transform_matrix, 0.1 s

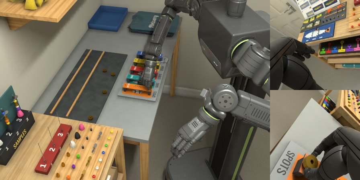R 308 -250 887, -1 -1 -100, 58 82 -1, 10, tips 11 22 104, 13 54 105, 6 36 57, -8 34 51, -18 33 46. L 382 390 1206, 0 0 -100, -99 -17 0, 81, tips 13 10 103, 18 -89 104, 3 -90 105, -11 -90 102, -24 -88 86. Base. Camera 668 915 1963, -17 -72 -67, -97 25 -2
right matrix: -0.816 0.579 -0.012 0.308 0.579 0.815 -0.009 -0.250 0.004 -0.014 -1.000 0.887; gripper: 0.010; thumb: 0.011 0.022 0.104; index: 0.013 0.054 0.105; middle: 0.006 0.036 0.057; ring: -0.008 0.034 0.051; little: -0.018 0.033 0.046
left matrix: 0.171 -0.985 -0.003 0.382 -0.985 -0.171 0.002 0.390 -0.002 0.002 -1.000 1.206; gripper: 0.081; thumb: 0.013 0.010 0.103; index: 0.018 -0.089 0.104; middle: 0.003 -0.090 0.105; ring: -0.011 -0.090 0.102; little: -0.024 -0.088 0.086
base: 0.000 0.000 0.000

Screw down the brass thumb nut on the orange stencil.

right matrix: -0.479 0.878 0.000 0.309 0.878 0.479 0.009 -0.249 0.008 0.005 -1.000 0.887; gripper: 0.000; thumb: 0.015 0.037 0.100; index: 0.015 0.039 0.100; middle: 0.006 0.036 0.054; ring: -0.008 0.034 0.049; little: -0.018 0.033 0.044
left matrix: 0.171 -0.985 -0.002 0.381 -0.985 -0.171 0.001 0.389 -0.001 0.001 -1.000 1.207
